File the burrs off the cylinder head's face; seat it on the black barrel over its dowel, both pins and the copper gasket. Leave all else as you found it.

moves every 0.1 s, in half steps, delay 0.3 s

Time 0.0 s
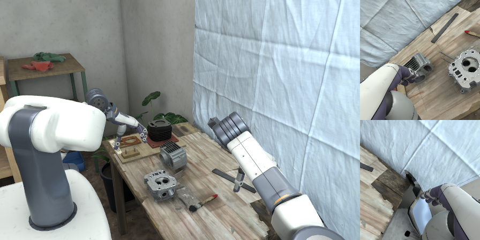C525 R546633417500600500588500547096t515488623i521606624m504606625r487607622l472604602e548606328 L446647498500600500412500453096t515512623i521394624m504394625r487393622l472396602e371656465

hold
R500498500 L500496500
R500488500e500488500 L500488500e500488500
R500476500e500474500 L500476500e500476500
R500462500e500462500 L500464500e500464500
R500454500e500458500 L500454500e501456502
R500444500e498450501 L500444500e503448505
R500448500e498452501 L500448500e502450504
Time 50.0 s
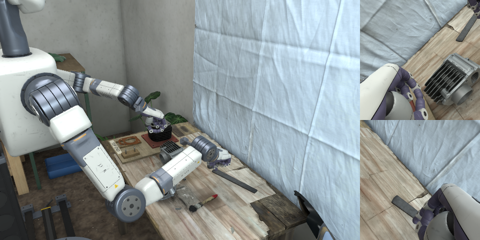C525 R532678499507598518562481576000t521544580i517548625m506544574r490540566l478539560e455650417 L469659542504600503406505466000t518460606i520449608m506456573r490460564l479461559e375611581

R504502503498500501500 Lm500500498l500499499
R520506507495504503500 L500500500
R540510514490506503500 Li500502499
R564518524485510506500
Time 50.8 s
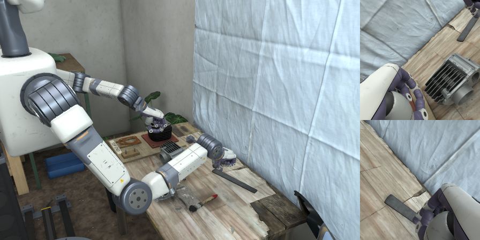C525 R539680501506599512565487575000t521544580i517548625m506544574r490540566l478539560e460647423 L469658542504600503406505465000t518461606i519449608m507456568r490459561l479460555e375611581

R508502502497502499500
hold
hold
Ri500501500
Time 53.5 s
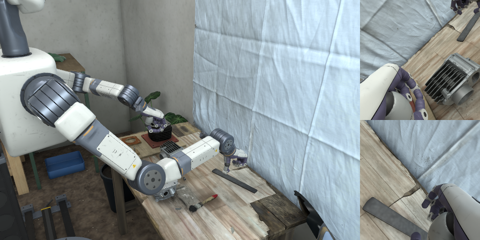C525 R549683504503600503570496571028t516518607i516579611m506544574r490540566l478539560e468640434 L469659542504600503406505465000t517461606i519449608m507456568r490459561l479460555e375611581

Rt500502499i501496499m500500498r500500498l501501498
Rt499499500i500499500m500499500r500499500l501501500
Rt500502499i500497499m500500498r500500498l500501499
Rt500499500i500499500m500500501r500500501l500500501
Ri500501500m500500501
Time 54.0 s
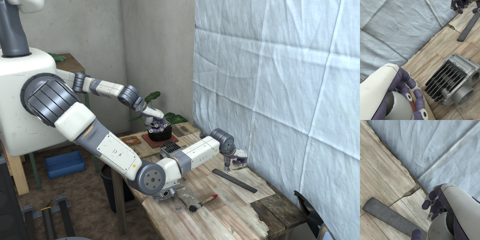C525 R549683504503600503570496571023t516521606i517573607m506544573r490540565l479539559e468640434 L469659542504600503406505465000t517461606i519449608m507456568r490459561l479460555e375611581

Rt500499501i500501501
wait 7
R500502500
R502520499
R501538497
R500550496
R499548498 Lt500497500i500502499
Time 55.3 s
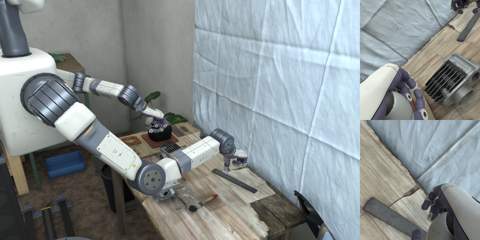C525 R549683504503600503570496571023t516520607i517573608m506543574r490540566l479539559e468640434 L469659542504600503406505465000t517461606i519449608m507456568r490459561l479460555e375611581

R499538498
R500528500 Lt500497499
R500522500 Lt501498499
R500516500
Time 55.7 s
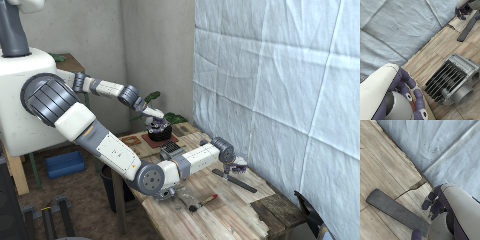C525 R549692504502600503570496571023t516520607i517573608m506543574r490540566l479539559e467641435 L469659542504600503406505465000t517461606i519449608m507456568r490459561l479460555e375611581

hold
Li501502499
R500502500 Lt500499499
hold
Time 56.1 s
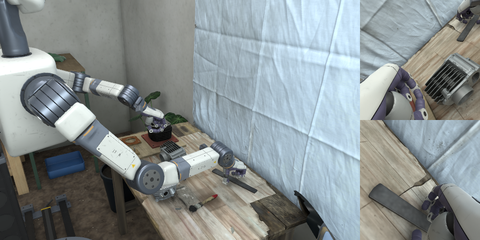C525 R549697504503600503570496571023t516520607i517573608m506543574r490540566l479539559e467641436 L469659542504600503406505465000t518460606i519449608m507456568r490459561l479460555e375611581

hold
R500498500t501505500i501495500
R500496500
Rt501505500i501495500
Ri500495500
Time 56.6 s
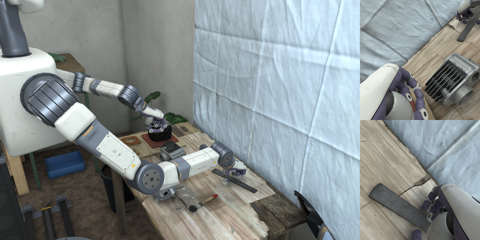C525 R549697504503600503570496571023t516520607i517573608m506543574r490540566l479539559e467641436 L469658542504600503406505465000t518461606i520449608m507456568r490459561l479460555e375611581

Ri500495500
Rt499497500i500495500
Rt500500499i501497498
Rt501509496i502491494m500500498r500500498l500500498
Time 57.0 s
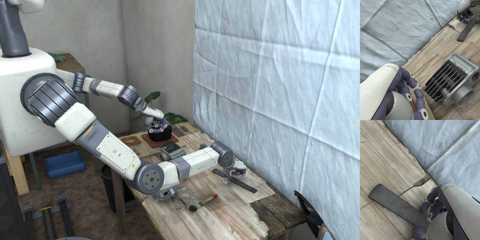C525 R549696504503600503570496571016t517525607i518568608m506543574r490540566l479539559e467641436 L469659542504600503406505465000t518461606i520449608m507456568r490459561l479460555e375611581

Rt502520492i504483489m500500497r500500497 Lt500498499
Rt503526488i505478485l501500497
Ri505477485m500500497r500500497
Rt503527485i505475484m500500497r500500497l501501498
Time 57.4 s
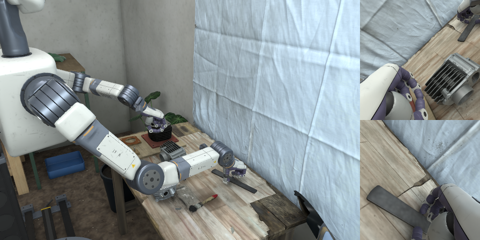C525 R549696504503600503570496571013t517525606i518564607m506543574r490540566l479539559e467641436 L469659542504600503406505465000t518461606i520449608m507456568r490459561l479460555e375611581

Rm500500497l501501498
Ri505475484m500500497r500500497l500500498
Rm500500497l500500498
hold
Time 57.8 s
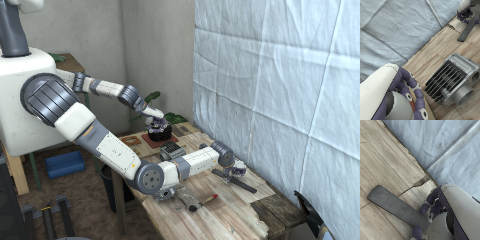C525 R549696504503600503570496571012t517526607i518564607m506543570r490540562l479539556e467641435 L469658542504600503406505465000t517461606i520449608m507456568r490459561l479460555e375611581

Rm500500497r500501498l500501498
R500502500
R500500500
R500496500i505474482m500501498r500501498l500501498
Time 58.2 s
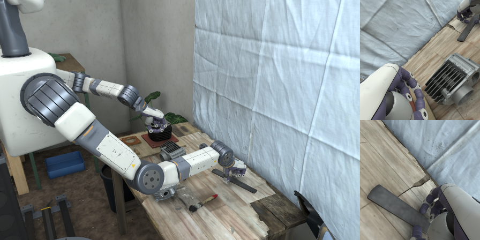C525 R549696504503600502570496571012t518527608i518565608m506543566r490540559l479540554e467641436 L469658542504600503406505465000t517461606i520449608m507456568r490459561l479460555e375611581

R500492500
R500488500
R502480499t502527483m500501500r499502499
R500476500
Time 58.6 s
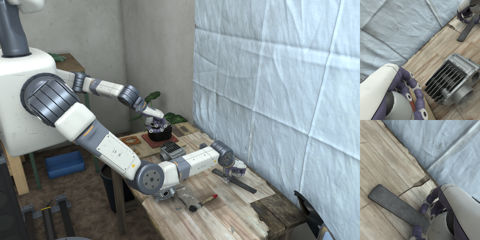C525 R549696504502600502570497571012t518527608i518565608m506544564r490541557l478541552e467641435 L469659542504600503406505465000t517461606i520449608m507456568r490459561l479460555e375611581

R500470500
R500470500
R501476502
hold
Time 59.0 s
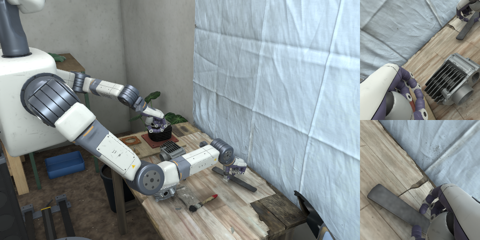C525 R549693504503600503570496571012t518527609i518564608m506545563r490543556l478542551e467641435 L469659542504600503406505465000t517461606i520449608m507456568r490459561l479460555e375611581

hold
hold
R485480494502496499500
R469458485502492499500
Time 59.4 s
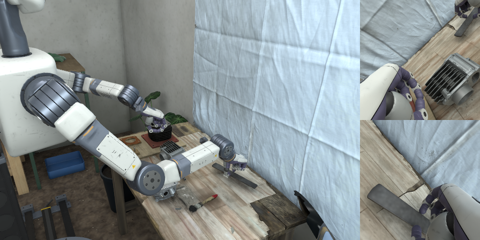C525 R549688504503600503570496571013t518527609i518564608m506545563r490543556l478542551e467641434 L469659542504600503406505465000t517461606i520449608m507456568r490459561l479460555e375611581

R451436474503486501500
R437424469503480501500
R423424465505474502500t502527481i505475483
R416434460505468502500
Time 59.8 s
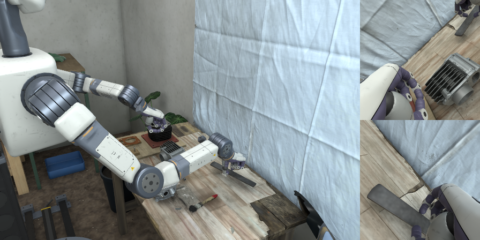C525 R546685503503600503568495573013t518527609i518564608m506545563r490543556l478542551e466642431 L469659542504600503406505465000t517461606i520449608m507456568r490459561l479460555e375611581

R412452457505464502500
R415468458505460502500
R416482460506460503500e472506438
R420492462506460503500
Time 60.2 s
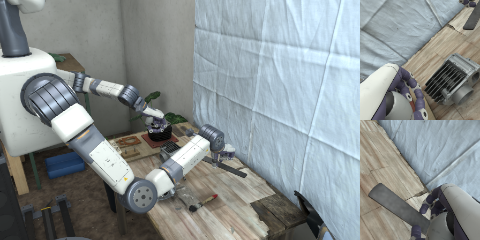C525 R532671496502600507555493583013t519527609i518564608m506545563r490543556l478542551e462645417 L469659542504600503406505465000t517461606i520449608m507456568r490459561l479460555e375611581

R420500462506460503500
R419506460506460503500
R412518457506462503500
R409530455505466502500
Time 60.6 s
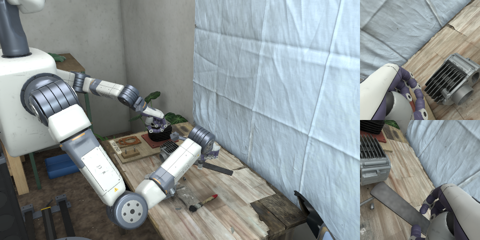C525 R515666488499599511531490594012t519527609i517564609m506545563r490543556l478542551e457647404 L469659542504600503406505465000t517461606i520449608m507456568r490459561l479460555e375611581

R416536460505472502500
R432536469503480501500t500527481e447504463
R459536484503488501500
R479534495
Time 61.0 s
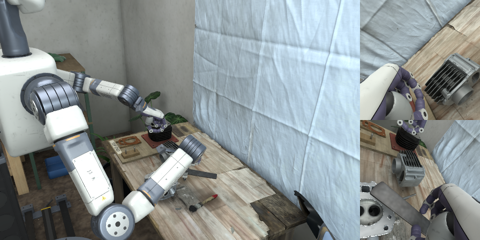C525 R497670480494599514506486599012t519527609i517564609m506545563r490543556l478542551e449646391 L469659542504600503406505465000t517461606i520449608m507456568r490459561l479460555e375611581

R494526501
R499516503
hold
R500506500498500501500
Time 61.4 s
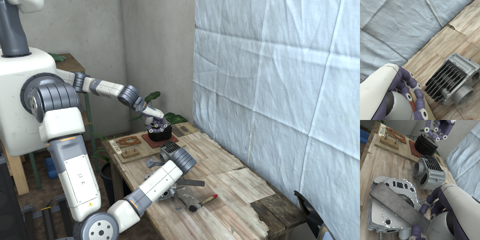C525 R488677476493598516496484599012t519527609i517564609m506545563r490543556l478542551e440647387 L469658542504600503406505465000t517461606i520449608m507456568r490459561l479460555e375611581

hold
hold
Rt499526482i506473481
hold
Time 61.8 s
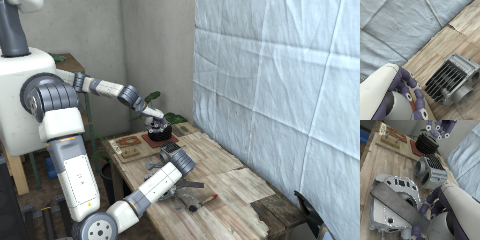C525 R487678476493598516496484599012t519528608i517565609m506545563r490543556l478542551e440648387 L469658542504600503406505465000t517461606i520449608m507456568r490459561l479460555e375611581

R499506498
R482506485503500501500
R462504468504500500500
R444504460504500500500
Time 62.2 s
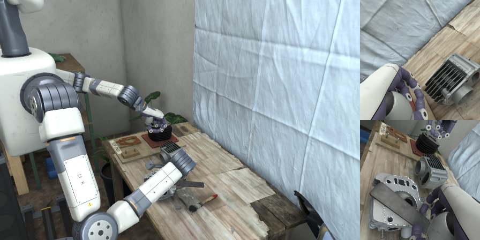C525 R487679476492598516496484599012t518528608i517565609m506545563r490543556l478542551e440648387 L469659542504600503406505465000t517461606i520449608m507456568r490459561l479460555e375611581

R436502467
R433496503498500501500
R435492543e473516517
R438488573496500500500e489530547
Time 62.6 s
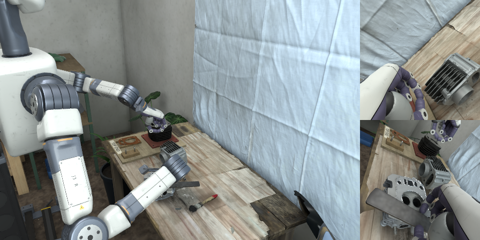C525 R481679472493598518496481598012t515529608i518566610m506545563r490543556l478542551e433646381 L469659542504600503406505465000t517461606i520449608m507456568r490459561l479460555e375611581

R446488585494500501500e503534563
R484490579493500499500e529528569
R528496567494498501500e548520570
R561502549
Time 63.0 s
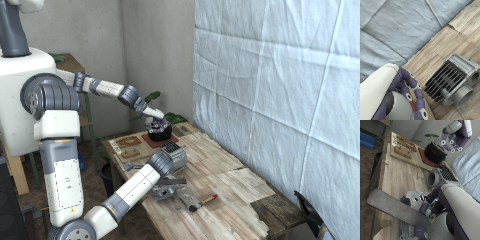C525 R469677477493598517497483598012t514529607i518566610m506545563r490543556l478542551e427649382 L469659542504600503406505465000t517461606i520449608m507456568r490459561l479460555e375611581

R570506532500500500500
R564510496t504525483
R557514462502502499500
R559516442503500501500
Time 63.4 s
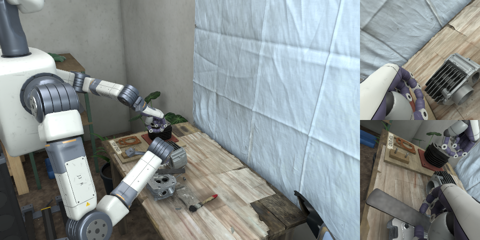C525 R471676491492599513496487599012t514529608i518566609m506545563r490543556l478542551e435653396 L469658542504600503406505465000t517461606i520449608m507456568r490459561l479460555e375611581

R562516443504500500500
R546514443504500500500
R522510444504502500500e483492466
R505504477
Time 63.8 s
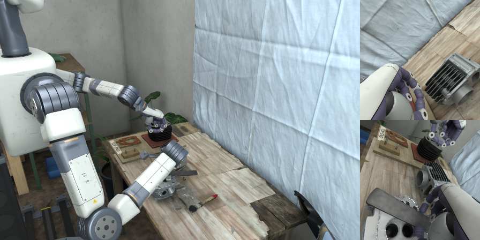C525 R483677487492599514496485599012t514529607i518566609m506545563r490543556l478542551e441651394 L469658542504600503406505465000t517461606i520449608m507456568r490459561l479460555e375611581

R496498523497500499500t505524484
R475492550496500500500
R450490555496500500500
R439490554496500500500
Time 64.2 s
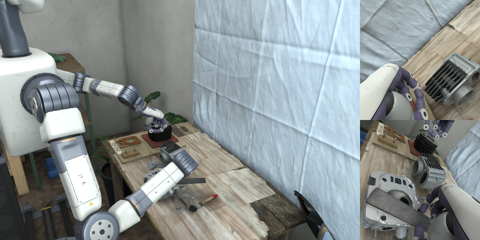C525 R489679478492598517497482598012t514529607i518566610m506545563r490543556l478542551e440649389 L469659542504600503406505465000t517461606i520449608m507456568r490459561l479460555e375611581

R442490557496498500500
R440494533e476514518
R433498498
R431502465
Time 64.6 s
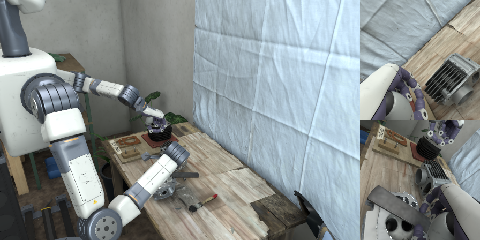C525 R481677488492599514497486599012t516529607i518566610m506545563r490543556l478542551e441651395 L469659542504600503406505465000t517461606i520449608m507456568r490459561l479460555e375611581

R440506449503500501500
R478510432504500500500
R522516419507500501500e471472431
R552518416
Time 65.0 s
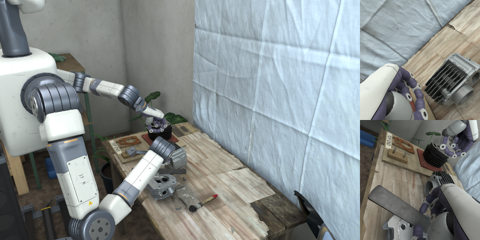C525 R469676490492599513496487599012t516529607i518566609m506545563r490543556l478542551e434653394 L469659542504600503406505465000t517461606i520449608m507456568r490459561l479460555e375611581

R563518424504500500500
R567512461
R571508500
R572504527
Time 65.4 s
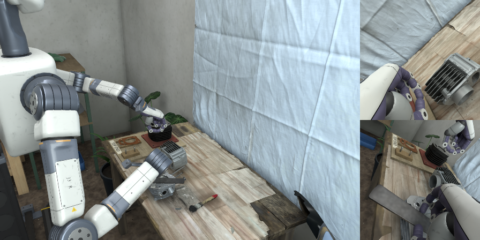C525 R470678476492598517496482598012t517529607i518566610m506545563r490543556l478542551e428648381 L469658542504600503406505465000t517461606i520449608m507456568r490459561l479460555e375611581

R565502530
R514500513
R454498491e461502483
R415494495
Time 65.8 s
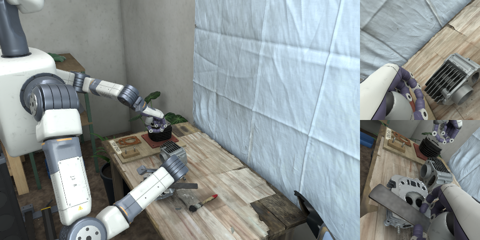C525 R483679473492598518496481598012t517529607i518566610m506545563r490543556l478542551e436646382 L469658542504600503406505465000t517461606i520449608m507456568r490459561l479460555e375611581

R412492514497502499500
R433490544496500500500
R462490564494500501500
R510494568t503524485i506472479
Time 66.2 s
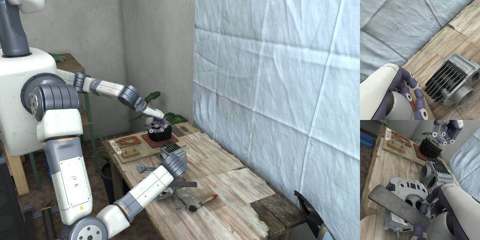C525 R478678474492598518496482598012t517529607i518566610m506545563r490543556l478542551e433647382 L469658542504600503406505465000t517461606i520449608m507456568r490459561l479460555e375611581

R550500557496500500500e552516565
R571506518e546504538
R573512478502500499500i506473481
R562516447506500499500
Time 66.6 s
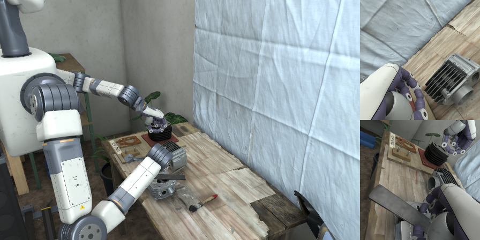C525 R470677485492599515497485599012t517529607i518566609m506545563r490543556l478542551e433650388 L469658542504600503406505465000t517461606i520449608m507456568r490459561l479460555e375611581

R548516434506500499500
R528512451504500500500
hold
hold
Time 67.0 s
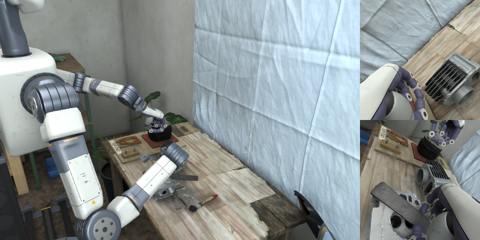C525 R483678484492599515496484599012t518528607i517566609m506545563r490543556l478542551e441649391 L469659542504600503406505465000t517461606i520449608m507456568r490459561l479460555e375611581

hold
R506502519498504501500
R507498542496508500500
R483496555496506500500i507472480
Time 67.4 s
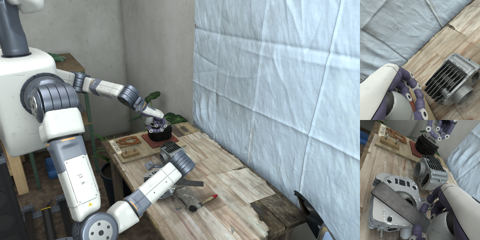C525 R487679478492598517496482598012t518528607i517566609m506545563r490543556l478542551e440648387 L469659542504600503406505465000t517461606i520449608m507456568r490459561l479460555e375611581

R453492556496502500500
R439492559e482520537
R442492557497500499500e482522542
R439494534
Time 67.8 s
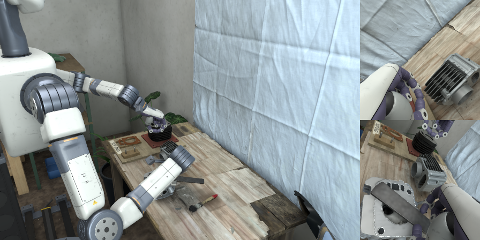C525 R487678484493599515500485599012t518528607i517566609m506545563r490543556l478542551e442649392 L469659542504600503406505465000t517461606i520449608m507456568r490459561l479460555e375611581

R429498500
R428504469
R437508448503500501500
R479512429505500502500
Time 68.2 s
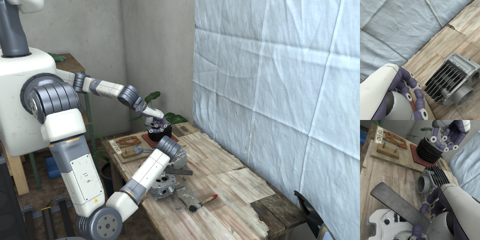C525 R476676494493599513500487599012t518528607i517566609m506545563r490543556l478542551e439653398 L469659542504600503406505465000t517461606i520449608m507456568r490459561l479460555e375611581

R521518418507500501500e473468426
R551520415507500501500e489466435
R560518426t500524486i506472480e503470452
R566514461
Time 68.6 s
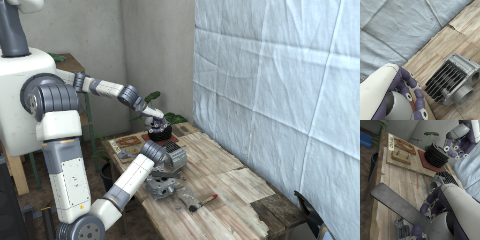C525 R465676486493599515500485599012t518528607i517566609m506545563r490543556l478542551e430651387 L469658542504600503406505465000t517461606i520449608m507456568r490459561l479460555e375611581

R571510500
R574506526
R564504529
R518504508
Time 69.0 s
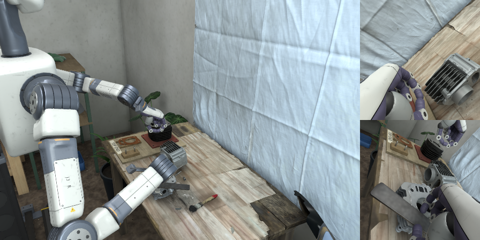C525 R475679472493598519500481598012t518528607i518566609m506545563r490543556l478542551e430645378 L469658542504600503406505465000t517461606i520449608m507456568r490459561l479460555e375611581

R471502484
R437502469
R428500473e439496463
R431496508e453508494
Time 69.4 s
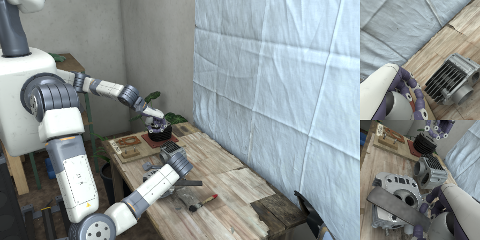C525 R486679477493598518500481598012t516528607i518566609m506545563r490543556l478542551e439646383 L469659542504600503406505465000t517461606i520449608m507456568r490459561l479460555e375611581

R438492548497500499500e475522525
R442490578496500500500e495530553
R454490587493500499500e508534569
R491494578494500501500e529530573
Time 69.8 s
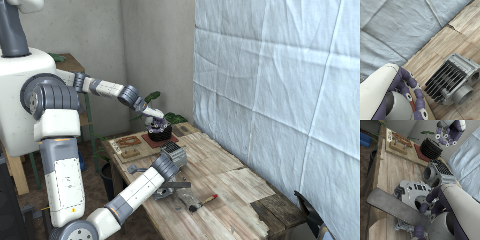C525 R473678473493598518500482598012t515528607i518566609m506545563r490543556l478542551e429646378 L469658542504600503406505465000t517461606i520449608m507456568r490459561l479460555e375611581

R531498565496500500500e546520571
R563502548e553510560
R571506529
R566510491
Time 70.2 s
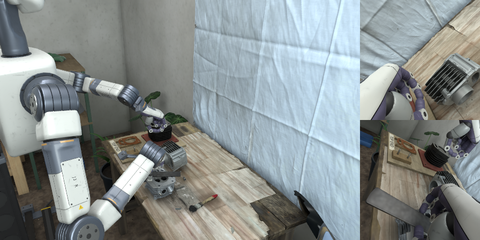C525 R465676488493599514500486599012t515528607i519565609m506545563r490543556l478542551e431652390 L469658542504600503406505465000t517461606i520449608m507456568r490459561l479460555e375611581

R558514456502500499500
R559516442504500500500t504525485
R559516442
R542514440504500500500e494486464
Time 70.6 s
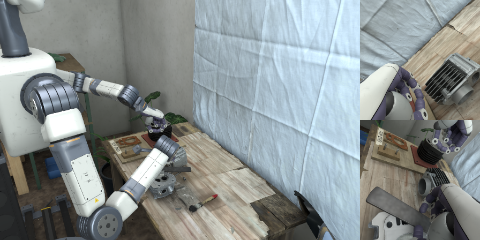C525 R477676494493599513500487599012t516528607i519565609m506545563r490543556l478542551e440652398 L469659542504600503406505465000t517461606i520449608m507456568r490459561l479460555e375611581

R514510447504500500500e480490463
R482502492502500499500
R460494540497500499500
R443490566496500500500
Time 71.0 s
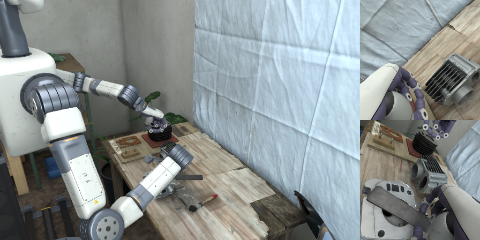C525 R487679483493598516500484599012t516528607i519566609m506545563r490543556l478542551e442649390 L469658542504600503406505465000t517461606i520449608m507456568r490459561l479460555e375611581

R432490556496500500500
R425496517
R425502475503500501500e440500462
R456508442505500502500e444486440
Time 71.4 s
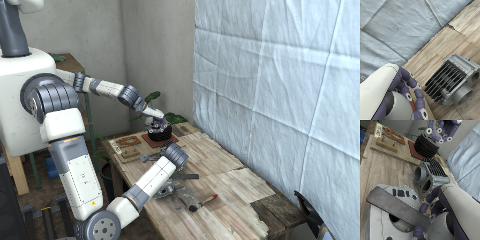C525 R481678487493599515500485599012t516528607i519566609m506545563r490543556l478542551e440650392 L469659542504600503406505465000t517461606i520449608m507456568r490459561l479460555e375611581

R495514429507500501500e462476436
R543516437e497476454
R570514457503500501500
R583512489
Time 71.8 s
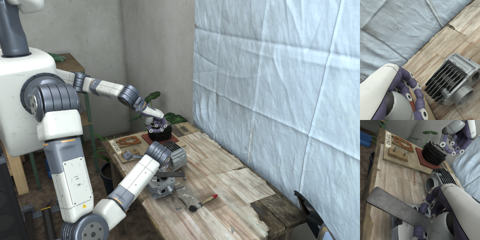C525 R468677485493599516500484599012t516528607i519566609m506545563r490543556l478542551e432650387 L469658542504600503406505465000t517461606i520449608m507456568r490459561l479460555e375611581

R579510516500500500500
R554506518
hold
hold
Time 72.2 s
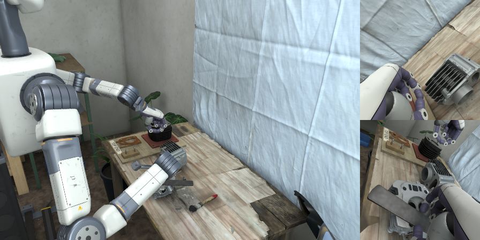C525 R479679477493598518500482598012t517528607i519566609m506545563r490543556l478542551e435647382 L469658542504600503406505465000t517461606i520449608m507456568r490459561l479460555e375611581

R504504498
hold
hold
R502504499
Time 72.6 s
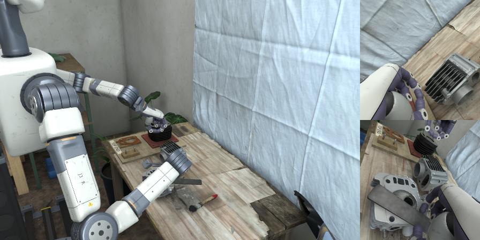C525 R485679479493598518500482598012t517528607i519566609m506545563r490543556l478542551e440647386 L469659542504600503406505465000t517461606i520449608m507456568r490459561l479460555e375611581

hold
hold
R497502504500496500500
R491502512500490500500
